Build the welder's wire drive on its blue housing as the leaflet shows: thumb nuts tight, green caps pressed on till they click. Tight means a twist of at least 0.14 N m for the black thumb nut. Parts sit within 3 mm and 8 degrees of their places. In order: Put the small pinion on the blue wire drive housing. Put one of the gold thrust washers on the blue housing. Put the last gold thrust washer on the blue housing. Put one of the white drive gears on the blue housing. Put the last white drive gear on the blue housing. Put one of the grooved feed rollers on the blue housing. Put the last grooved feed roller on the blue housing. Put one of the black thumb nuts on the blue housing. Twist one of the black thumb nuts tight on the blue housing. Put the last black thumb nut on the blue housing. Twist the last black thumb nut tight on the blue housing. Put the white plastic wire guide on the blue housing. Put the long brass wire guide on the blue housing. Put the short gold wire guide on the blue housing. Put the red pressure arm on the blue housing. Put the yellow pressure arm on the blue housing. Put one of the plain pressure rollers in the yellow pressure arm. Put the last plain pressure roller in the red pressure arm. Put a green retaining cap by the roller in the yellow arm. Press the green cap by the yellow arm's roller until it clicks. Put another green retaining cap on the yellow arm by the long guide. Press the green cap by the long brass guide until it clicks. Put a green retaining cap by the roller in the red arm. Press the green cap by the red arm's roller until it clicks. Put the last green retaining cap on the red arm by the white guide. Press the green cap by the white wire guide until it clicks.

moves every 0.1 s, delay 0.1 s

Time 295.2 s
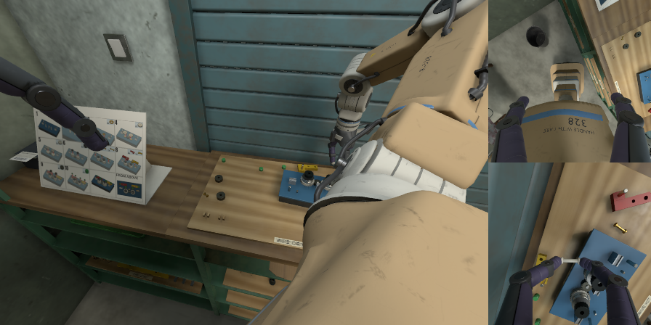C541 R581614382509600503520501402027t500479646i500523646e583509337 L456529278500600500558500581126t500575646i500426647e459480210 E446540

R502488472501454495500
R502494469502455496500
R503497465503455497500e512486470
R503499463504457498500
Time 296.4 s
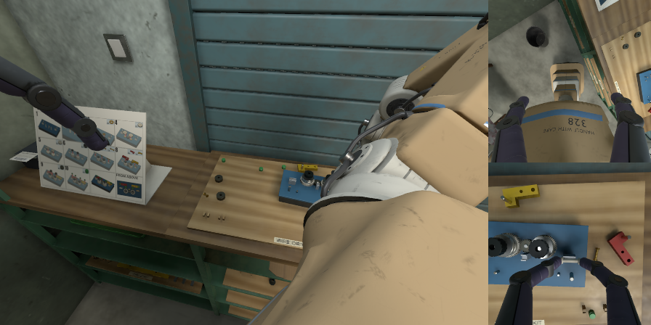C541 R583617360506598521596500472027t500479646i500523646e590499320 L456530278500600500558500581126t500575646i500426647e459481210 E446540

hold
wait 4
R500499499
R499500499
R499502499
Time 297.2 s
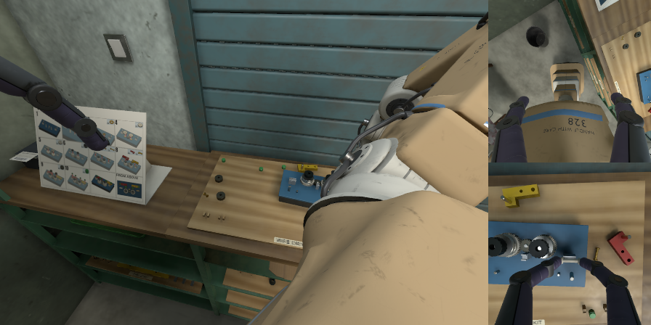C541 R583617360506598520596500472027t500479646i500523646e590499320 L456530278500600500558500581126t500575646i500426647e459481210 E446540

R500503498
R500504499
R500504499
R500504498
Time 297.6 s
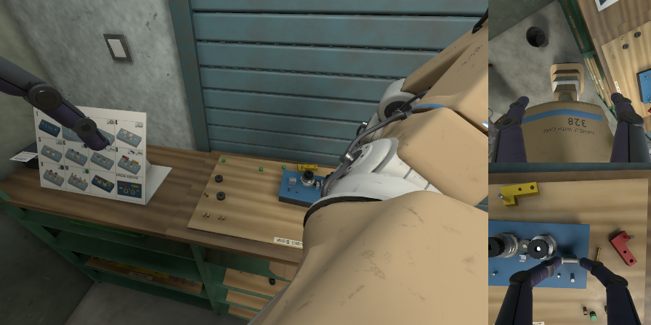C541 R582619360506598520596500472027t500479646i500523646e591501321 L456530278500600500558500581126t500575646i500426647e459481210 E446540

hold
hold
hold
hold
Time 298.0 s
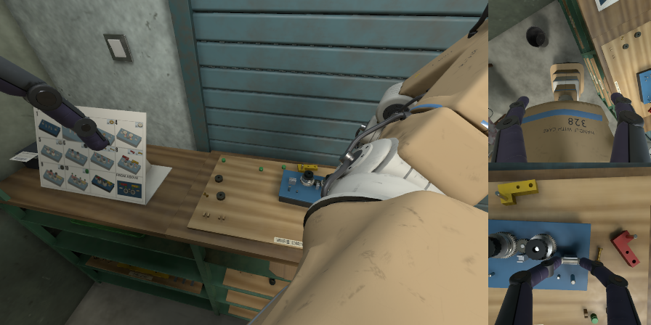C541 R582620360506598520596500472027t500479646i500523646e591502322 L456530278500600500558500581126t500575646i500426647e459481210 E446540

hold
R501499500
hold
hold
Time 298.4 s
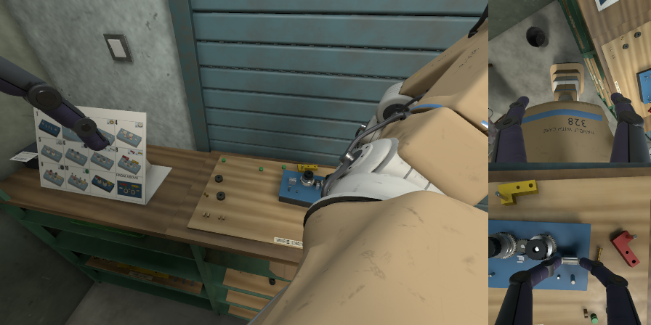C541 R582620360506598520596500472027t500479646i500523646e591502322 L456530278500600500558500581126t500575646i500426647e459481210 E446540

R500499499
hold
Rt500507498i500488497
Rt500503499i500495499
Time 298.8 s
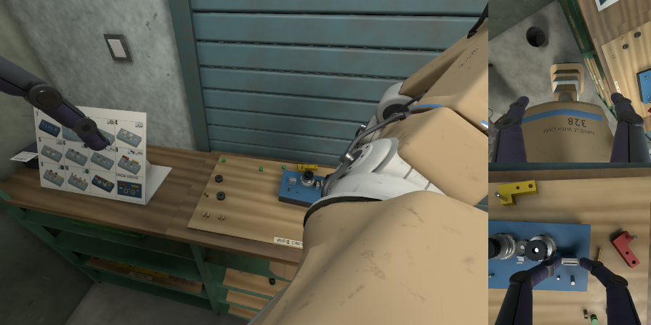C541 R583620360506598520596500472027t500479646i500523646e591502322 L456530278500600500558500581126t500575646i500426647e459481211 E446540

R500498499t500499500i500501500
Rt500497500i500502500
Ri500502500
hold
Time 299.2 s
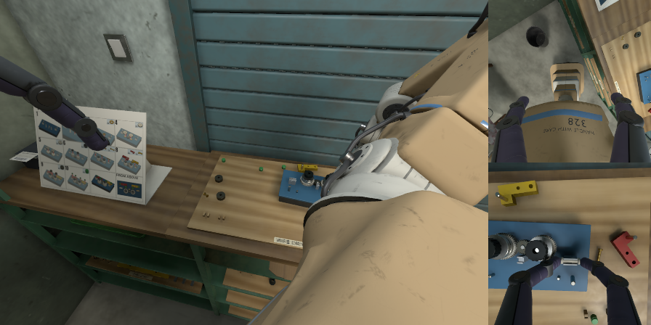C541 R582620360506598520596500472030t500477646i500524646e591502322 L456530278500600500558500581126t500575646i500426647e459481210 E446540

Rt500498500
R500497498
R500496498
R500491499
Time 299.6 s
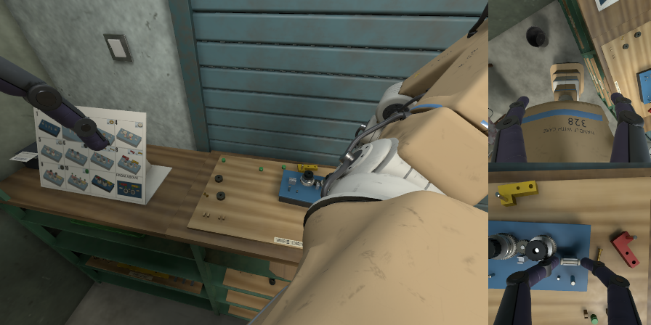C541 R582620360506598520596500472034t500475646i500525646e591502322 L456530278500600500558500581126t500575646i500426647e459481210 E446540

R500483499
R500478498
R500477498
R500484499
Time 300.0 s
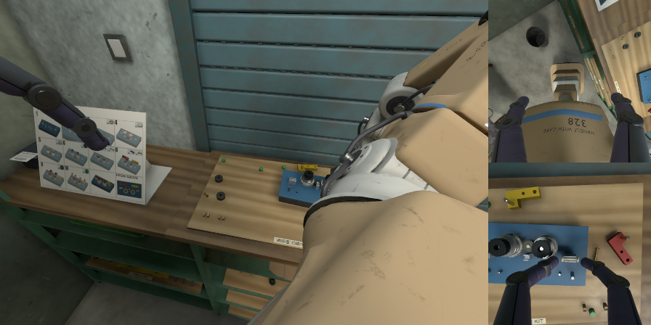C541 R582614360506598520596500472034t500474646i500525646e589497318 L456530278500600500558500581126t500575646i500426647e459481210 E446540

hold
R501498499
hold
hold
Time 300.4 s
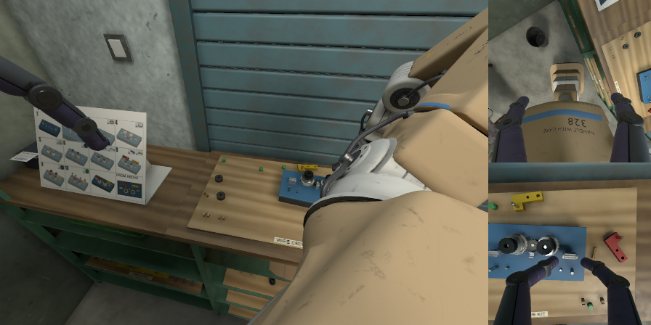C541 R583611360506598520596500472034t500474646i500525646e588495316 L456530278500600500558500581126t500575646i500426647e459481211 E446540

B504502500
B512506500
B523512500
B533517500
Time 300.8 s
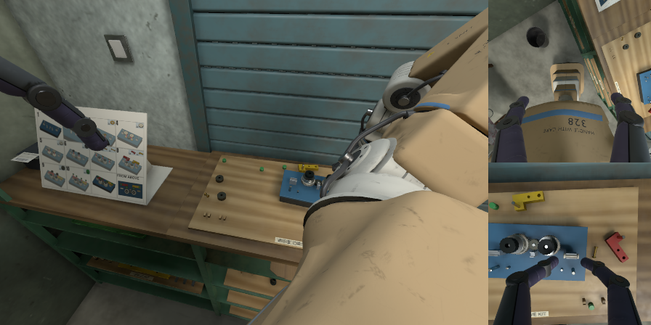C541 R582611360506598520596500472034t500474646i500525646e587495316 L455529278500600500558500581126t500575646i500426647e457481211 E446540

B541521499
B545523499
B545523500
B541521500
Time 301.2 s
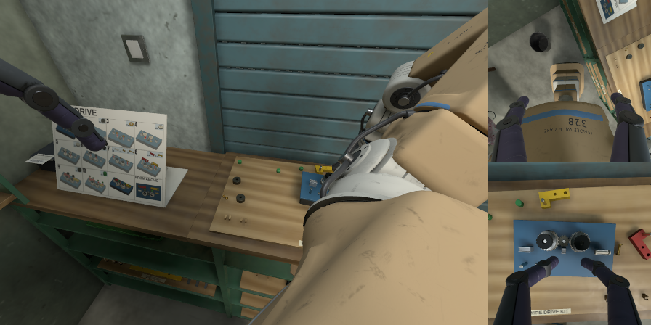C541 R582610360506598520596500472034t500474646i500525646e588495316 L455529278500600500558500581126t500575646i500426647e459480210 E446540

B536518500
B527513500
B516508500
hold
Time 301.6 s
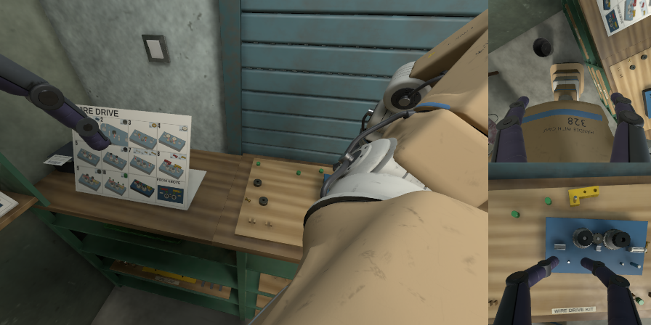C541 R583610360506598520596500472034t500474646i500525646e590495316 L456530278500600500558500581126t500575646i500426647e460481210 E446540

hold
hold
hold
hold
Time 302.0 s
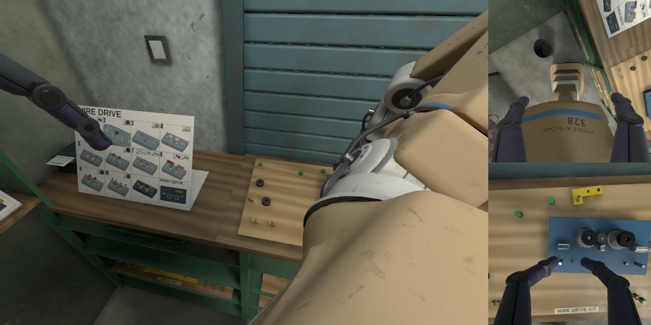C541 R583611360506598520596500472034t500474646i500525646e588495316 L456529278500600500558500581126t500575646i500426647e459481210 E446540

hold
hold
hold
hold
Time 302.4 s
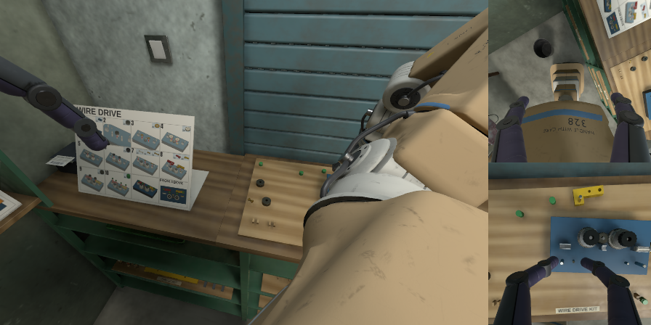C541 R583611360506598520596500472034t500474646i500525646e588495316 L456530278500600500558500581126t500575646i500426647e459481210 E446540

hold
R511497497499508500500t500497500i500503500
R524495494498517501500
R538496492497529502500t500497500
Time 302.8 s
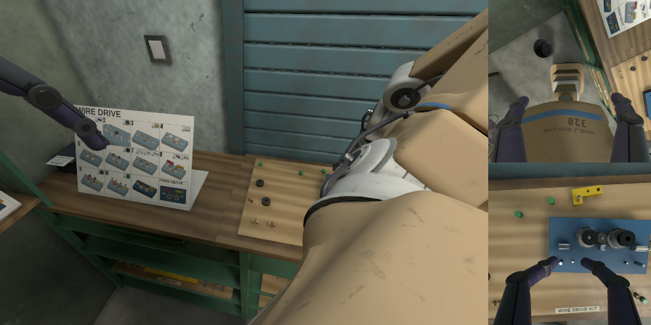C541 R584610360507598520595500468035t500474646i500526646e588495316 L456530278500600500558500581126t500575646i500426647e459481210 E446540

R546498491496538503500
R546499491496542503500
R543499492496543504500
R541499492497544504500
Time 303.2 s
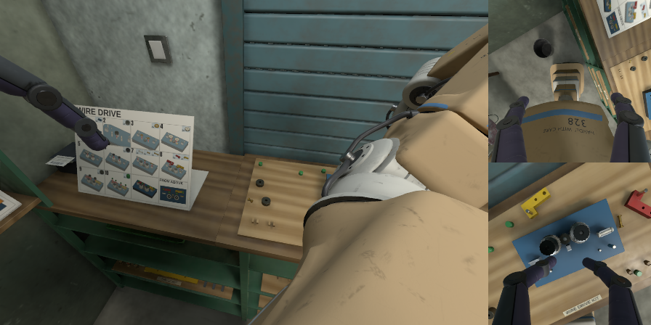C541 R601610357510599510569500427041t500471646i500528646e591496314 L456530278500600500558500581126t500575646i500426647e459481211 E446540

R541500492498544504500
R542502491499543504500
R542505491500542505500
R543509491500540505500
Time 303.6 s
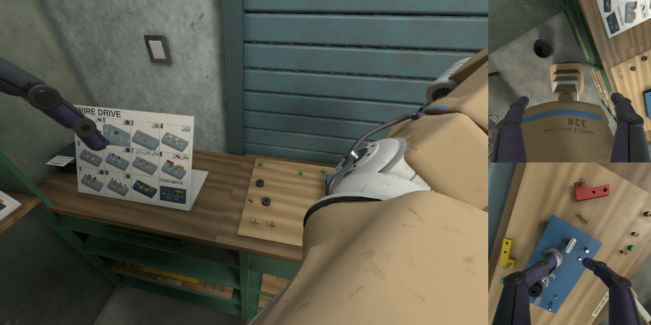C541 R619611354507600501512500401041t500471646i500528646e596502313 L456530278500600500558500581126t500575646i500426647e459481210 E446540

R542513491500535504500
R531518493501525502500
R518520495501514501500
R508517497500506500500
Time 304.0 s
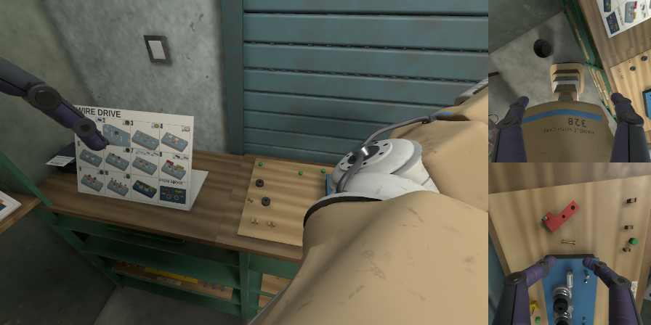C541 R634617351500600500464499407041t500471646i500528646e603513313 L456529278500600500558500581126t500575646i500426647e458481210 E446540

R502512499500502499500
R499506499
hold
hold
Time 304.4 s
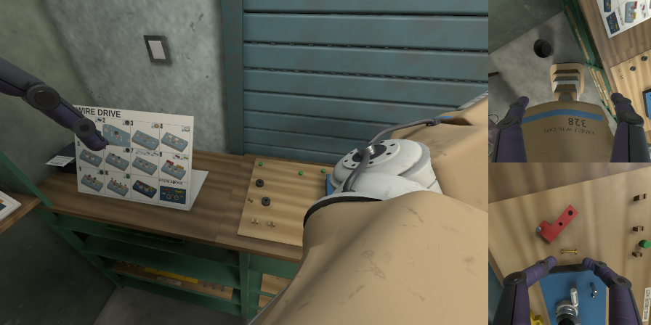C541 R636623350500600500458499409041t500471646i500528646e605518314 L455529278500600500558500581126t500575646i500426647e458481210 E446540

hold
hold
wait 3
R500508499
R500518499500499500500
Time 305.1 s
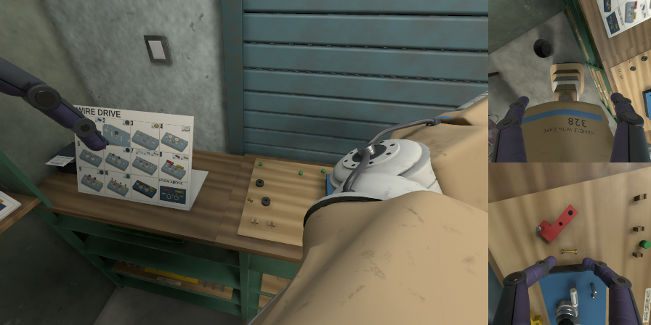C541 R636623350500600500458500409041t500471646i500528646e605518314 L456530278500600500558500581126t500575646i500426647e459481210 E446540

R500520500
R500516499
R500510499
R500506499t500505500i500495500
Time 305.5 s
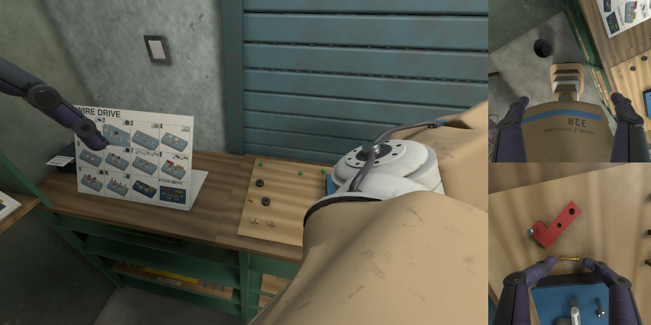C541 R636631350500600500459499409041t500471646i500528646e606523316 L456530278500600500558500581126t500575646i500426647e458481210 E446540

R500503498
Rt500505500
Rt500505500i500495500
R499500499t500505500i500495500
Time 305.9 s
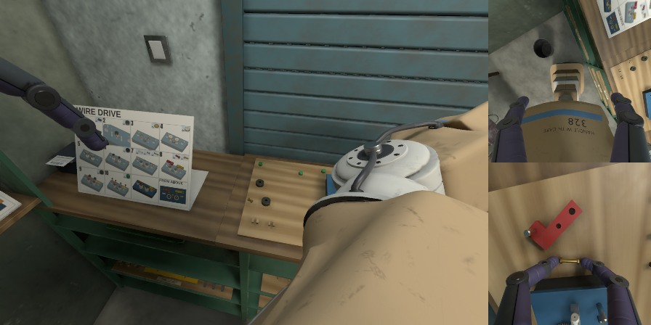C541 R637632350500600500459500409033t500475646i500524646e606525317 L456529278500600500558500581126t500575646i500426647e459481210 E446540

Rt500506500i500495500
R499500498t500503500i500499500
Rt500505498i500495498
Rt500508497i500490497
Rt500511496i500486495
Ri500488496
Rt500510497
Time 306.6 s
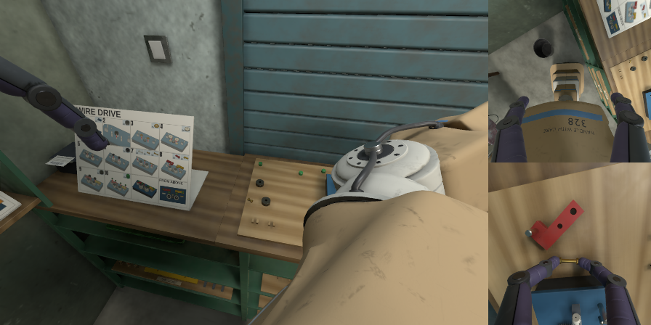C541 R637633351500600500459500409027t500477646i500521646e606525316 L456530278500600500558500581126t500575646i500426647e459481210 E446540

R499497497
R499494498
R499490499
R499487499
R500480498
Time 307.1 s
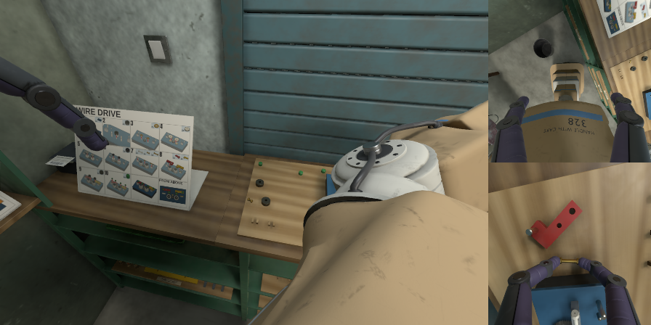C541 R636631350500600500459500409027t500477646i500521646e606523316 L455529278500600500558500581126t500575646i500426647e458481210 E446540

R499473499
R496468500500497500500e495482494
R490465501500492499500
R477469505500481498500
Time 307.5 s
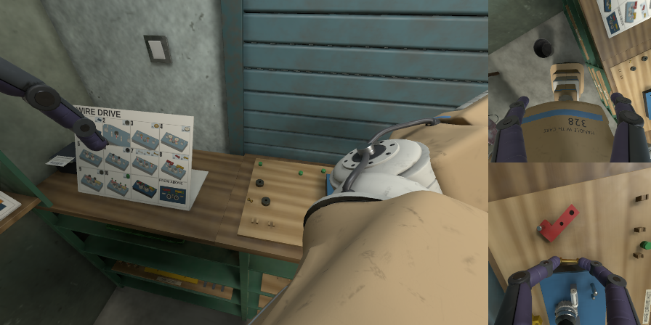C541 R636621351500600500460500408027t500477646i500521646e604517314 L455529278500600500558500581126t500575646i500426647e458481210 E446540

R464476508499471497500
R458484510499465496500
R457489511500461496500
R457493511500459496500
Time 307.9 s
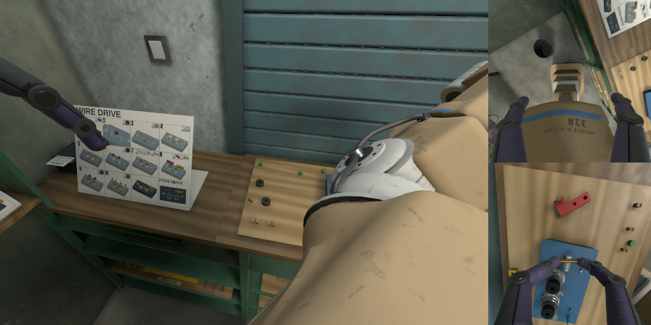C541 R624611354506600500496500400027t500477646i500521646e598504314 L456530278500600500558500581126t500575646i500426647e459481210 E446540

R459496510501459496500
R460498509502459496500
R459499509503459497500
R458498509504459497500
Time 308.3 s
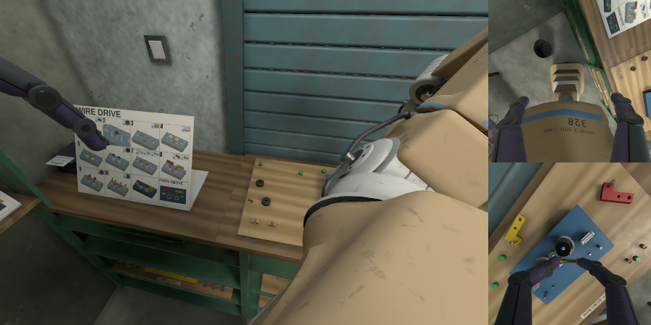C541 R607610359511599506553499415027t500477646i500521646e590497317 L456530278500600500558500581126t500575646i500426647e459481210 E446540

R458498509504461498500
R459499509504466499500e496500505
R463501509503473499500e498503507
R474509506502482500500
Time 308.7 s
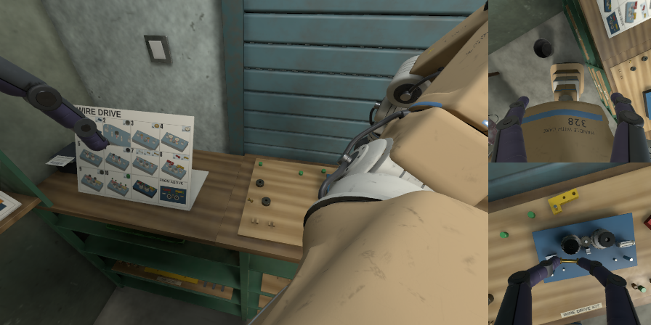C541 R589610363509598517590500456027t500477646i500521646e587495318 L456530278500600500558500581126t500575646i500426647e459481210 E446540

R486516502501490500500
R495516500
R499511499
R500504499
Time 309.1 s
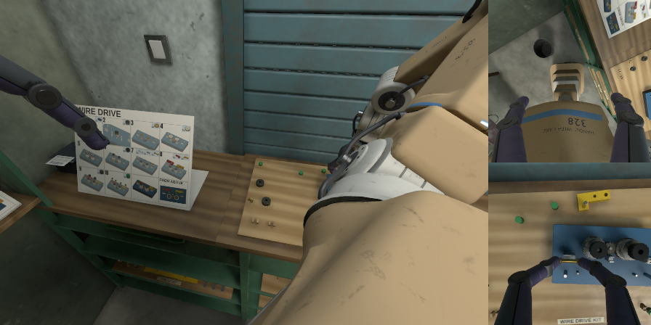C541 R581615365506598519596500473027t500477646i500521646e587499323 L456529278500600500558500581126t500575646i500426647e459481210 E446540

hold
hold
hold
hold
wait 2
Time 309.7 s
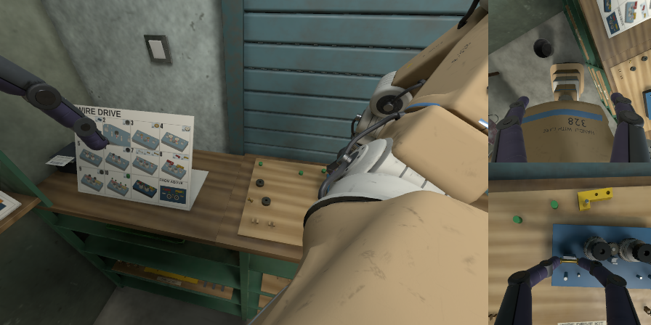C541 R581617366506598520596500472027t500477646i500521646e588500324 L456529278500600500558500581126t500575646i500426647e459481210 E446540

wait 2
R500499498
R500500498501499500500
R500502498
R501503499
R500504499
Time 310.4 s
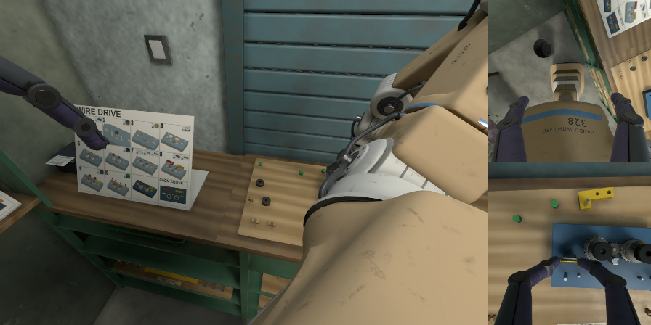C541 R581618365506598520596500473027t500477646i500521646e588500324 L456529278500600500558500581126t500575646i500426647e459481210 E446540

R500504499
R500504498
hold
hold
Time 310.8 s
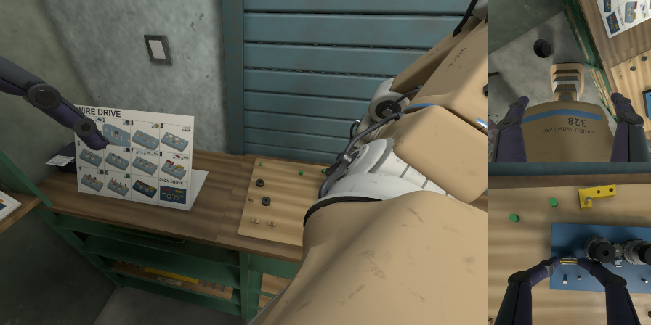C541 R581620365506598520596500473027t500477646i500521646e589502325 L456529278500600500558500581126t500575646i500426647e459481210 E446540

hold
Rt500506499i500492498
R500498499t500501500i500498500
Rt500498500i500501500
Rt500497500i500502500
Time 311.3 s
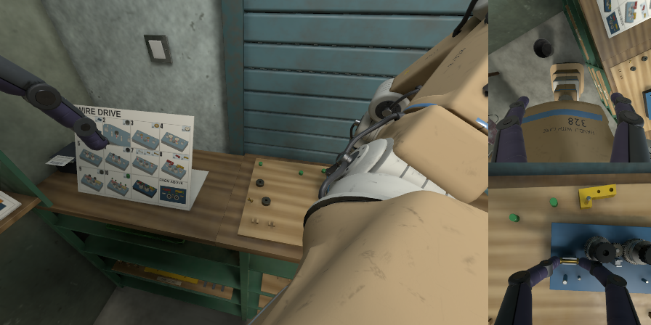C541 R581620365506598520596500473028t500477646i500522647e589502326 L456529278500600500558500581126t500575646i500426647e459481210 E446540

hold
hold
hold
R500497499
